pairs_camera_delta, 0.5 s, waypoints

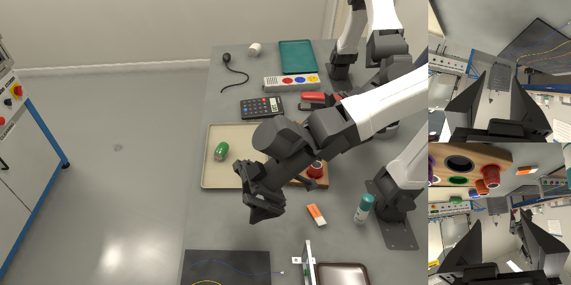R 297 -6 781, -72 68 13, 45 60 -66, 75. L 80 147 680, -63 64 45, 19 68 -70, 51. Camera 707, -10 -71 -70

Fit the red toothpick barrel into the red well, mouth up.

R: position x=+1 y=-2 z=+0 rotation rx=+0.5 ry=+0.0 rz=-0.1
